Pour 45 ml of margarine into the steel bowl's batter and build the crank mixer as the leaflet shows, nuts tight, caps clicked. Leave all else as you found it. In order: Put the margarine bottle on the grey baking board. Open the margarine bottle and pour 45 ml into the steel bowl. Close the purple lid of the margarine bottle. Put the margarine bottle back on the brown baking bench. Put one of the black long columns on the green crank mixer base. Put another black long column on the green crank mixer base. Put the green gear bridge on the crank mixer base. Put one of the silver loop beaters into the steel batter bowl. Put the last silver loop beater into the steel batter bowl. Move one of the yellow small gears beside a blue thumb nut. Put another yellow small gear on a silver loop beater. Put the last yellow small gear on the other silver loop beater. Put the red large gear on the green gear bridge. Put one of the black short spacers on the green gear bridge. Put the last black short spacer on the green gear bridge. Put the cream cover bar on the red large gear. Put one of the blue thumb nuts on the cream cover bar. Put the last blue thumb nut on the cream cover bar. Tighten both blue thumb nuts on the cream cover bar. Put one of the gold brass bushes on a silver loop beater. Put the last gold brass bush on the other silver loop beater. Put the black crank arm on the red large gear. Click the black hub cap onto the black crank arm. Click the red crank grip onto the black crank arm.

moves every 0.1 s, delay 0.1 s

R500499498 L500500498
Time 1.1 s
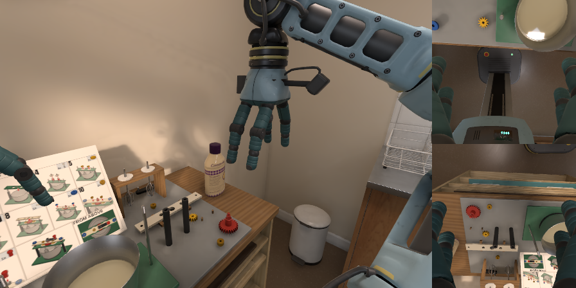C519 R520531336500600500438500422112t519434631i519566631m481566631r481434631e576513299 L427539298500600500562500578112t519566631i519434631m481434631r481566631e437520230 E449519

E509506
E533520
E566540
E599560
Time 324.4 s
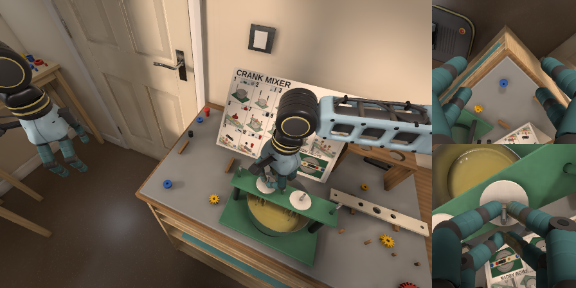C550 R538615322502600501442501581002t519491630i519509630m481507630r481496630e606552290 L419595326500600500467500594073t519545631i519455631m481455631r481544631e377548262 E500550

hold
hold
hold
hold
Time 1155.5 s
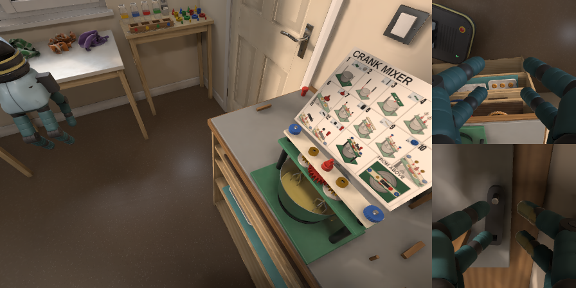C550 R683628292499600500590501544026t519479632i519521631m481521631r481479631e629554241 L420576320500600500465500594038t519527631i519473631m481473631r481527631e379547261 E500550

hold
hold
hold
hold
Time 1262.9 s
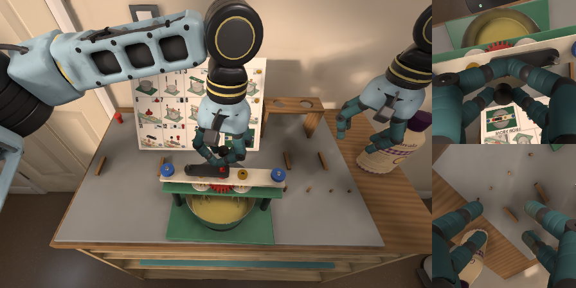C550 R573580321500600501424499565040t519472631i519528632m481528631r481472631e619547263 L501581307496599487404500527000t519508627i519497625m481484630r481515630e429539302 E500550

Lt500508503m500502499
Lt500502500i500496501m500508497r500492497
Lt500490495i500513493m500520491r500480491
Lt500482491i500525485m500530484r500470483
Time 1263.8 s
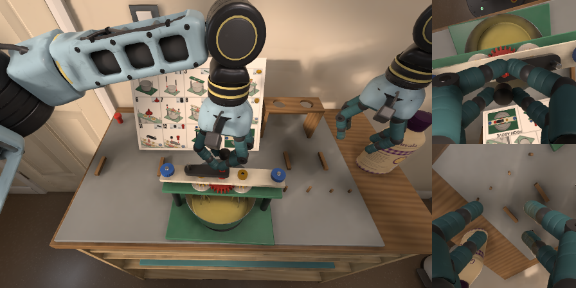C550 R573580321500600501424499565040t519472631i519528632m481528631r481472631e619547263 L501580307496599486404500527003t519512628i519493627m481483630r481516630e429539302 E500550

Lt500505502i500493503m500505499r500495499
Lt500493497i500509496m500517493r500483493
Lt500484492i500522488m500528486r500472485
Lt500484492i500522487m500529484r500471484
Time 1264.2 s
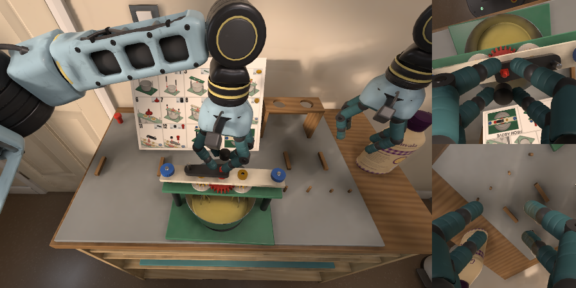C550 R573580321500600501424499565040t519472631i519528632m481528631r481472631e619547263 L501580307496599486404500527000t519508626i519497625m481484630r481515630e429539302 E500550

Lt500491495i500514491
Lt500497499i500506497m500521490r500480490
Lt500503502i500497502m500511496r500489496
Lt500509504i500488505m500502500r500498500
Lr500498499
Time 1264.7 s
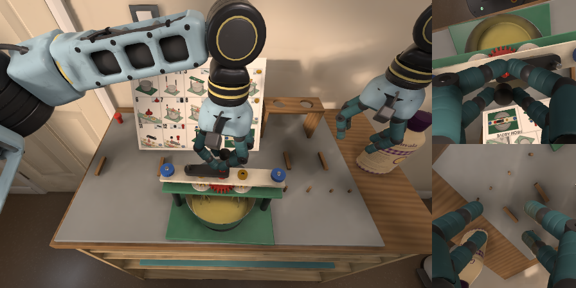C550 R573580321500600501424499565040t519472631i519528632m481528631r481472631e619547263 L501580307496599486404500527002t519511628i519494627m481484630r481516631e429539302 E500550

Lt500501500i500499500m500510496r500490496
Lt500489495i500515492m500522490r500478489
Lt500483492i500524486m500530484r500471484
Li500519489m500529485
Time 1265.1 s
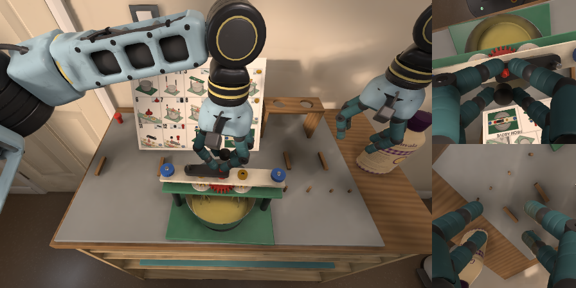C550 R573580321500600501424499565040t519472631i519528632m481528631r481472631e619547263 L501580307496599486404500527000t519508627i519497624m481484630r481515630e429539302 E500550

Lt500494498i500508496m500523489r500477489
Lt500501501i500499501m500514495r500486495
Lt500507503i500490505m500504499r500496499
Lt500508503i500488505m500502500r500498500
Lt500505501i500493502m500505498r500495498
Lt500493497i500509495m500517492r500482492
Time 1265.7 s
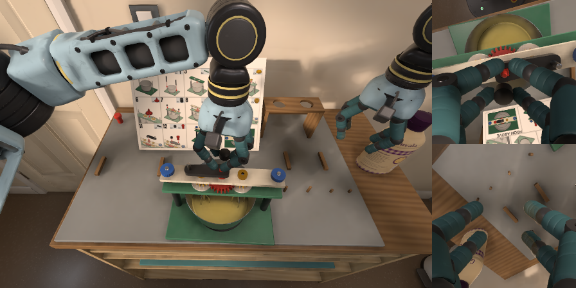C550 R573580321500600501424499565040t519472631i519528632m481528631r481472631e619547263 L501580307496599486404500527010t519515630i519489629m481483631r481516631e429539302 E500550

Lt500484492i500523487m500528485r500472485
Lt500485493i500522488m500529485r500471484
Lt500492496i500513493m500526486r500473486
Lt500499500i500503499m500517492r500482492
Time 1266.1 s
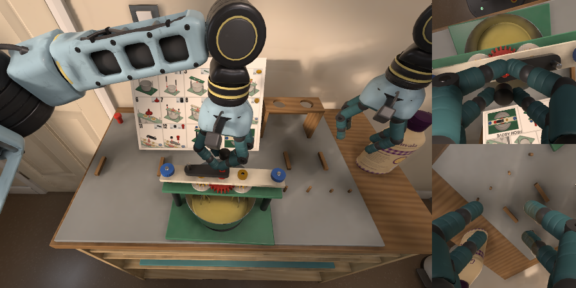C550 R573580321500600501424499565040t519472631i519528632m481528631r481472631e619547263 L501580307496599486404500527000t519508627i519497625m481485630r481515630e429539302 E500550

Lt500505502i500494503m500508497r500491497
Lt500509504i500488505m500502500r500498500
Lt500507503
Lt500498500i500501500m500511496r500488496
Lt500487494i500517491m500523489r500477489
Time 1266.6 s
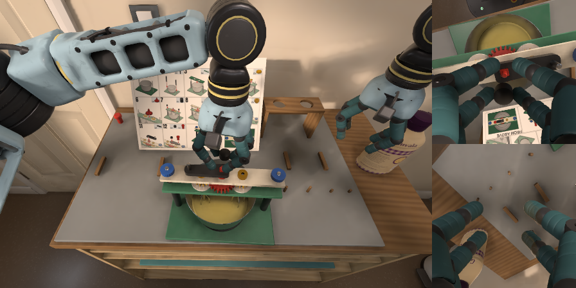C550 R573580321500600501424499565040t519472631i519528632m481528631r481472631e619547263 L501580307496599486404500527007t519513629i519490628m481484631r481515631e429539302 E500550

Lt500483491i500524486m500529484r500470483
Lt500488494i500518489r500471484
Lt500495498i500508496m500522489r500478489
Lt500502501i500499501m500513495r500487495
Lt500508503i500489504m500503499r500497499
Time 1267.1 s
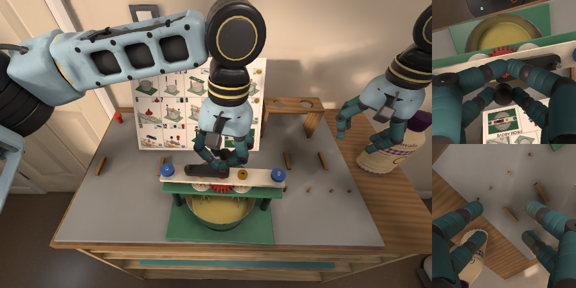C550 R573580321500600501424499565040t519472631i519528632m481528631r481472631e619547263 L501580307496599486404500527000t519508627i519496625m481484630r481515630e429539302 E500550

Lt500509503i500489504m500502499r500498499
Lt500504502i500494503m500505499r500495498
Lt500493497i500510495m500518493r500483492
Lt500484493i500523488m500528486r500472486
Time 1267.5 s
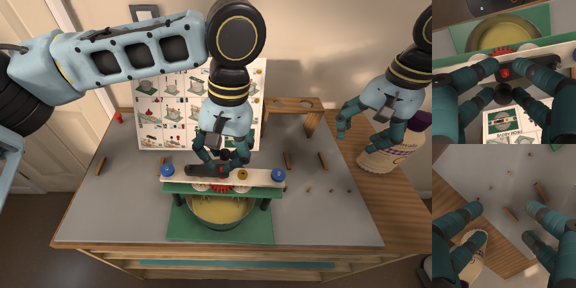C550 R573580321500600501424499565040t519472631i519528632m481528631r481472631e619547263 L501580307496599486404500527007t519513629i519490628m481484630r481515630e429539302 E500550

Lt500485492i500522487m500529484r500471484
Lt500492496i500513493m500527486r500473486
Lt500498499i500503498m500518492r500482492
Lt500505502i500494503m500508497r500492497
Lt500509504i500488505m500502500r500498500
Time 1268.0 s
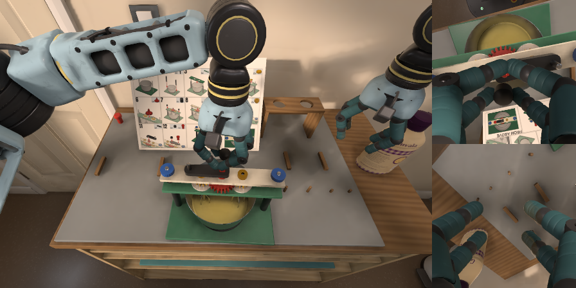C550 R573580321500600501424499565040t519472631i519528632m481528631r481472631e619547263 L501580307496599486404500527000t519511628i519495626m481483630r481515630e429539302 E500550

Lm500502499
Lt500498500i500501500m500511496r500489496
Lt500487494i500517491m500523489r500477489
Lt500482491i500524486m500529484r500471483
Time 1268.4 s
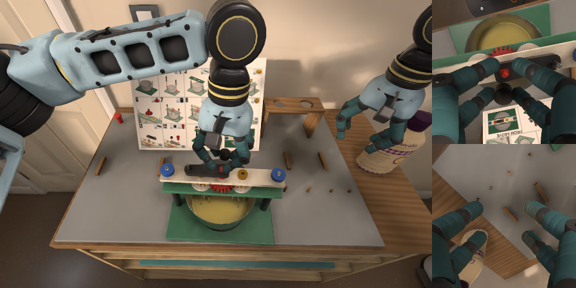C550 R573580321500600501424499565040t519472631i519528632m481528631r481472631e619547263 L501580307496599486404500527000t519508627i519496625m481484630r481515630e429539302 E500550

Lt500488494i500518489m500529485r500471484
Lt500495498i500508496m500522490r500478489
Lt500502501i500499501m500513495r500487495
Lt500508503i500489504m500503499r500497499
Lt500508503i500488504m500502499r500498499
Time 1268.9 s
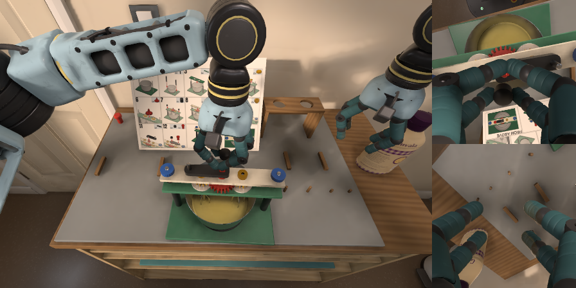C550 R573580321500600501424499565040t519472631i519528632m481528631r481472631e619547263 L501580307496599486404500527000t519509628i519496626m481484630r481515630e429539302 E500550

Lt500504502i500493503m500505499r500495499
Lt500493497i500510496m500518493r500483493
Lt500484493i500523488m500528486r500472486
Lt500485492i500523487m500529484r500471484
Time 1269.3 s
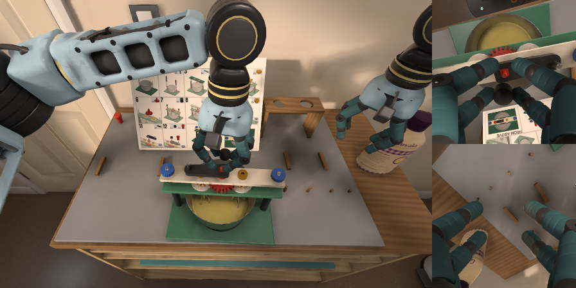C550 R573580321500600501424499565040t519472631i519528632m481528631r481472631e619547263 L501580307496599486404500527000t519508627i519496625m481484630r481515630e429539302 E500550

Lt500492496i500513492m500527486r500473485
Lt500498499i500503498m500518492r500482491
Lt500505502i500494503m500508497r500492497
Lt500509503i500488504m500502499r500498499
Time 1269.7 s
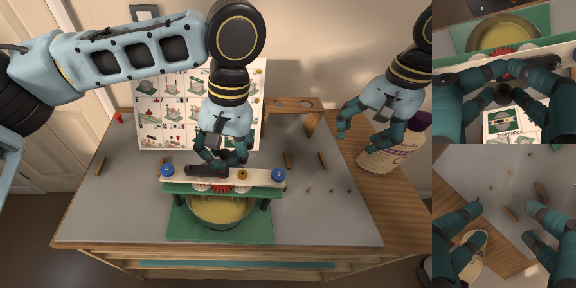C550 R573580321500600501424499565040t519472631i519528632m481528631r481472631e619547263 L501580307496599486404500527000t519511628i519494626m481484630r481515630e429539302 E500550

Li500489504
Lt500499500i500501500m500510497r500490496
Lt500488496i500516493m500522491r500478490
Lt500483492i500524486m500529484r500471484
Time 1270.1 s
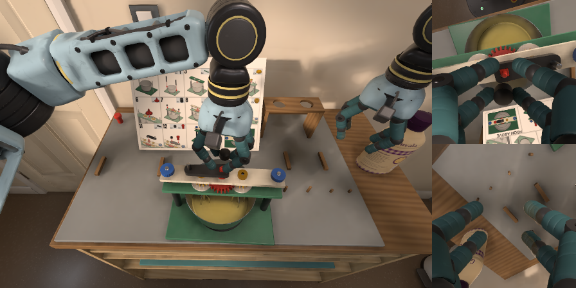C550 R573580321500600501424499565040t519472631i519528632m481528631r481472631e619547263 L501580307496599486404500527000t519508627i519496626m481484630r481515630e429539302 E500550

Li500519489m500528485
Lt500495497i500508495m500522489r500477489
Lt500502501i500499501m500513495r500487495
Lt500508503i500489504m500503499r500497499
Lt500508504i500488505m500502500r500498500
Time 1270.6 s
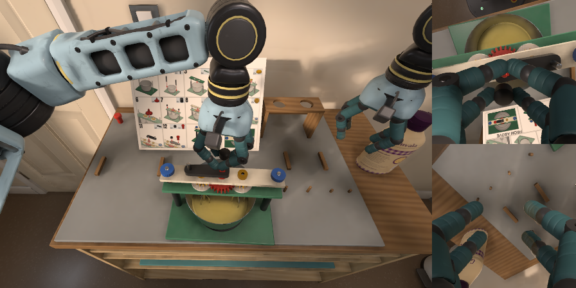C550 R573580321500600501424499565040t519472631i519528632m481528631r481472631e619547263 L501580307496599486404500527004t519513629i519492627m481483630r481516630e429539302 E500550

Lt500502501i500497501m500508497r500491497
Lt500490496i500513494m500521491r500479491
Lt500483491i500524486m500529484r500470483
Lt500486493i500520489m500529485r500471484
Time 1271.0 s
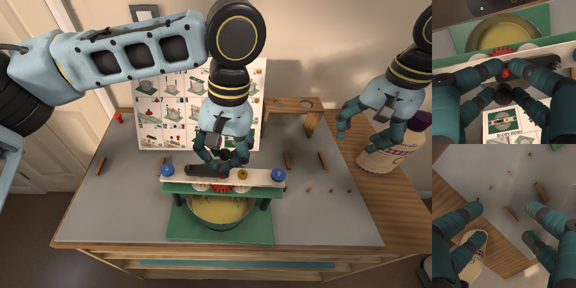C550 R573580321500600501424499565040t519472631i519528632m481528631r481472631e619547263 L501580307496599486404500527000t519508626i519497625m481484630r481515630e429539302 E500550

Lt500494497i500510495m500524488r500476488
Lt500501501i500501500m500515494r500485494
Lt500507503i500491504m500505498r500495498
Lt500509503i500488504m500502499r500498499
Lt500504501i500494502m500506498r500494497
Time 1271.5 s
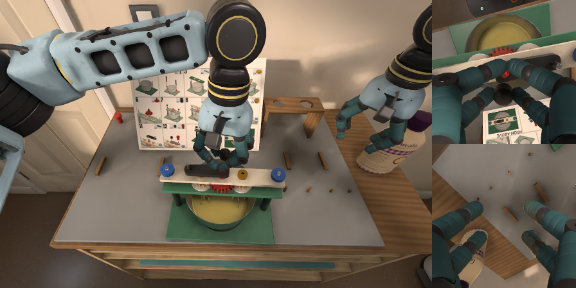C550 R573580321500600501424499565040t519472631i519528632m481528631r481472631e619547263 L501580307496599486404500527010t519515629i519489628m481483630r481516630e429539302 E500550

Lt500493497i500510496m500518493r500482492
Lt500483492i500523487m500529485r500471484
Lt500485493i500521488m500529485
Lt500493497i500511494m500525488r500475488
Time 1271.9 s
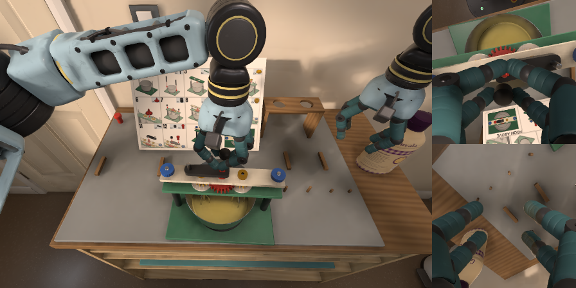C550 R573580321500600501424499565040t519472631i519528632m481528631r481472631e619547263 L501580307496599486404500527000t519508627i519497625m481484630r481515630e429539302 E500550

Lt500499500i500501499m500516493r500484493
Lt500506503i500492504m500506498r500494498
Lt500509504i500488505m500502500r500498500
Lt500507503i500490504
Lt500496499i500505498m500514495r500486495
Lt500486493i500520489m500525487r500475487
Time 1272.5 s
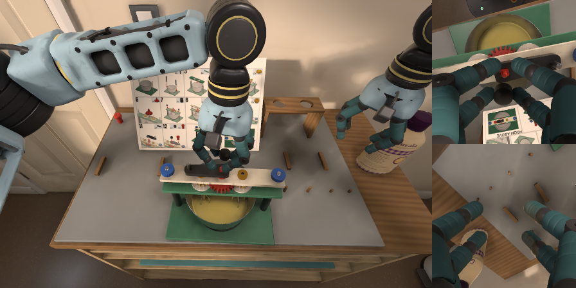C550 R573580321500600501424499565040t519472631i519528632m481528631r481472631e619547263 L501580307496599486404500527012t519516630i519487629m481483631r481516631e429539302 E500550

Lt500483491i500524486m500530484r500471484
Lt500489494i500516490m500529484
Lt500496498i500506497m500521490r500479490
Lt500503502i500497502m500511496r500489496
Lt500509504i500488505m500502500r500498500
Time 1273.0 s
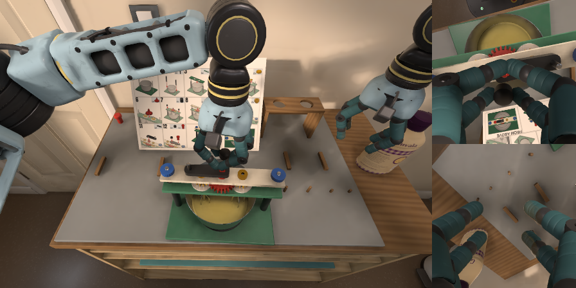C550 R573580321500600501424499565040t519472631i519528632m481528631r481472631e619547263 L501580307496599486404500527000t519509627i519496625m481484630r481515630e429539302 E500550

Lt500508503m500502499r500498499
Lt500502500i500496501m500508497r500492497
Lt500490496i500513494m500520491r500480491
Lt500482492i500525486m500530484r500471484
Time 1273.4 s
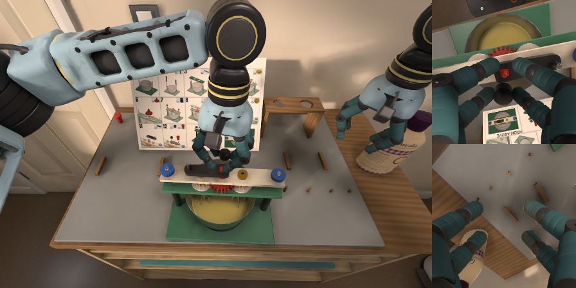C550 R573580321500600501424499565040t519472631i519528632m481528631r481472631e619547263 L501580307496599486404500527005t519512629i519491627m481484630r481515630e429539302 E500550

Lt500486493i500521488
Lt500493497i500511494m500525488r500475487
Lt500500499i500501499m500516493r500484493
Lt500507503i500492504m500506498r500494498
Lt500509503i500488504m500502499r500498499
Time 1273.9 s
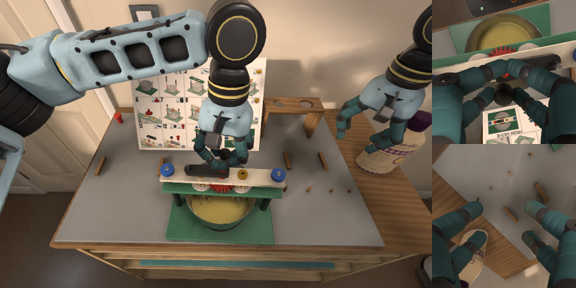C550 R573580321500600501424499565040t519472631i519528632m481528631r481472631e619547263 L501580307496599486404500527000t519510628i519495626m481484630r481515630e429539302 E500550

hold
Lt500496499i500504498m500514495r500486495
Lt500486494i500519490m500525488r500475488
Lt500483492i500524487m500529485r500471484
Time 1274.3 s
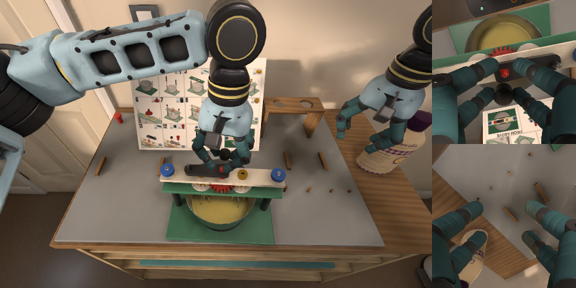C550 R573580321500600501424499565040t519472631i519528632m481528631r481472631e619547263 L501580307496599486404500527000t519510628i519494626m481484630r481515630e429539302 E500550

Li500517490
Lt500496498i500506497m500521490r500479490
Lt500503502i500497502m500511496r500489496
Lt500509503i500488505m500502499r500498499
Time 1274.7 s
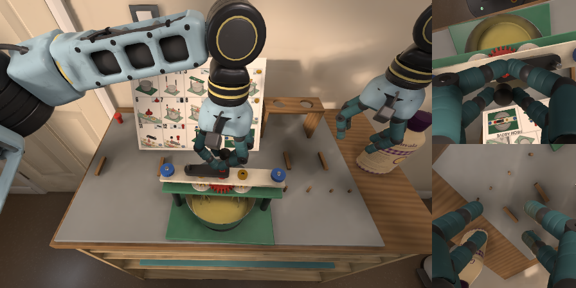C550 R573580321500600501424499565040t519472631i519528632m481528631r481472631e619547263 L501580307496599486404500527000t519509627i519496625m481484630r481515630e429539302 E500550

Lt500508503
Lt500502501i500496502m500508498r500492498
Lt500490496i500513494m500520492r500480492
Lt500482491i500524486m500530484r500471484
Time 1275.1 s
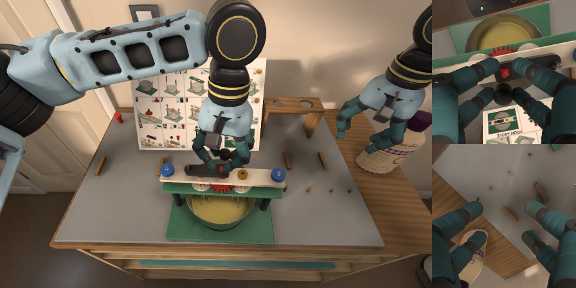C550 R573580321500600501424499565040t519472631i519528632m481528631r481472631e619547263 L501580307496599486404500527000t519509628i519495626m481484630r481515630e429539302 E500550

Lt500486493i500521488
Lt500493497i500511494m500525487r500475487
Lt500500501i500501499m500516493r500484493
Lt500507503i500492504m500506498r500494498
Lt500509503i500488504m500502499r500498499
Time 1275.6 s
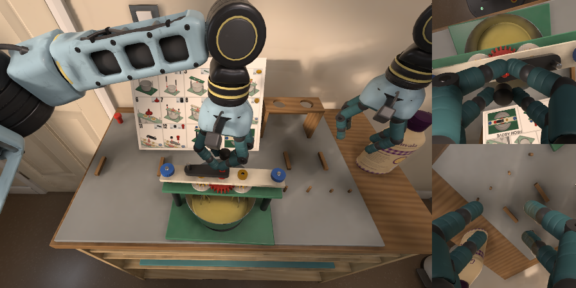C550 R573580321500600501424499565040t519472631i519528632m481528631r481472631e619547263 L501580307496599486404500527002t519511629i519493627m481483630r481515630e429539302 E500550

Lt500507502i500490504
Lt500496499i500505498m500514495r500486495
Lt500486494i500520490m500525488r500475488
Lt500483492i500524487m500529485r500471484
